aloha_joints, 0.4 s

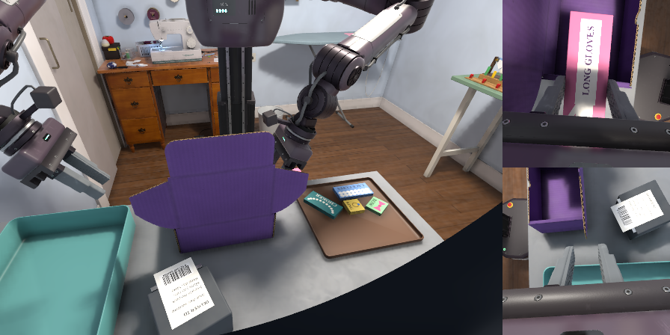R joints 97 30 -128 41 -60 63 -165, 626 -271 1060, -7 57 -82, 99 12 0, 30. L joints 78 38 -99 92 -51 3 -120, 509 62 960, 6 -43 -90, -99 -15 0, 53. Torso joints 855. Base. Camera 1003 -33 1371, -79 8 -60, 9 100 1
[1.364, 0.670, -1.729, 1.601, -0.894, 0.051, -2.090, 0.48, 1.687, 0.526, -2.228, 0.724, -1.053, 1.104, -2.882, 0.28, 0.855, 0.000, 0.000, 0.000]

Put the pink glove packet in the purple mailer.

[1.331, 0.395, -1.711, 1.438, -0.886, -0.017, -1.986, 0.38, 1.687, 0.527, -2.227, 0.726, -1.054, 1.103, -2.883, 0.28, 0.855, 0.000, 0.000, 0.000]
